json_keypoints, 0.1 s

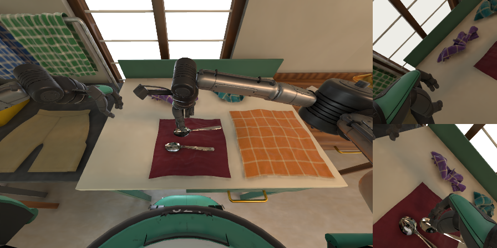R 384 20 926, -35 -6 -94, 93 12 -35, 0, tips 15 40 124, 24 51 126, 6 53 125, -10 43 56, -22 42 50. L 445 274 945, 0 0 -100, -98 18 0, 30, tips 15 -24 124, 24 -69 125, 7 -70 125, -10 -40 66, -21 -39 59. Base. Head 0 48. Camera 124 0 1302, 58 0 -81, 0 -100 0
{"right": {"points": [425.7, 27.4, 1037.9, 374.7, 19.2, 929.1, 393.3, 21.7, 922.1], "thumb": [14.7, 40.0, 124.4], "index": [23.9, 51.1, 125.7], "middle": [6.2, 53.4, 124.9], "ring": [-10.0, 42.8, 55.7], "little": [-22.0, 41.8, 50.5]}, "left": {"points": [444.7, 274.2, 1064.8, 420.3, 278.6, 944.8, 469.4, 269.8, 944.9], "thumb": [14.6, -24.4, 124.3], "index": [23.8, -68.9, 124.9], "middle": [6.6, -69.5, 125.3], "ring": [-9.7, -40.4, 66.1], "little": [-21.5, -39.5, 59.2]}, "base": [0.0, 0.0, 0.000], "head": [0.001, 0.839]}

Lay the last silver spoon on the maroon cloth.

{"right": {"points": [420.8, 36.5, 1028.7, 366.7, 29.0, 921.4, 385.2, 28.9, 914.0], "thumb": [15.8, 49.7, 121.1], "index": [22.5, 46.5, 124.0], "middle": [6.3, 49.1, 122.9], "ring": [-10.3, 42.2, 55.9], "little": [-21.5, 41.4, 50.7]}, "left": {"points": [444.7, 274.3, 1064.8, 420.3, 278.8, 944.7, 469.5, 270.0, 944.8], "thumb": [14.7, -23.8, 124.3], "index": [23.8, -69.0, 124.9], "middle": [6.5, -69.6, 125.3], "ring": [-9.8, -39.8, 65.5], "little": [-20.7, -39.6, 59.3]}, "base": [0.2, -0.1, 0.000]}
